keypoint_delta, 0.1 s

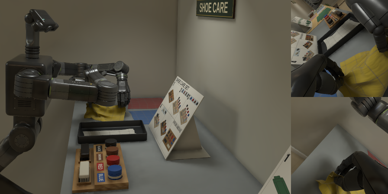R -308 528 1827, -1 100 3, -15 -3 99, 0, tips 15 40 125, 21 56 126, 4 54 125, -13 49 121, -27 51 110. L -142 533 1848, 0 100 -3, -11 3 99, 0, tips 14 -46 122, 21 -58 125, 4 -59 124, -12 -53 122, -27 -55 109. Base. Camera 602, 0 25 97, 100 0 0

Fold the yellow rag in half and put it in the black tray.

R501488492500499500500500500t500501499i500498499m500500500r500500500l500500500 L506483494501499501502499501t502494497i500508497m500502499r500500500l500500500 B500500500
